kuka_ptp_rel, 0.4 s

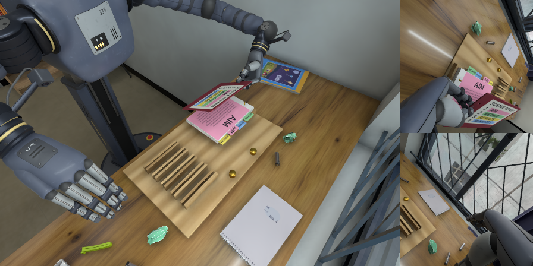R joints 83 94 -68 128 -105 61 -145, 460 -370 265, 18 1 -98, 98 8 18, 96, tips 15 -12 123, 21 106 124, 4 106 125, -13 107 122, -28 104 102. L joints 46 53 -47 84 118 -75 68, 514 191 134, -37 -93 -6, -45 12 88, 0, tips 15 -41 124, 24 -52 126, 7 -53 124, -10 -43 56, -22 -42 51. Torso joints 707. Camera 714 -415 630, -33 53 -78, 87 50 -3

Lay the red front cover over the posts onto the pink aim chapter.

R: PTP_REL {A1 0.11, A2 -0.01, A3 0.13, A4 -0.01, A5 0.17, A6 0.18, A7 -0.07}
L: PTP_REL {A1 9.96, A2 -7.98, A3 -9.58, A4 -16.58, A5 2.13, A6 -14.97, A7 10.63}
L: SET_thumb({thumb_x -1.3, thumb_y 0.3, thumb_z 0.5})
SET_torso({t1 -1.0})
